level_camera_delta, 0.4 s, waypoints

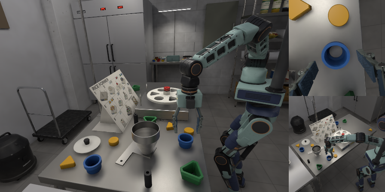R 171 411 580, 0 100 0, 99 0 -10, 86. Base. Camera 502, -2 38 92, 100 6 0

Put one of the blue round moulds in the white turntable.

R495531499500500500500
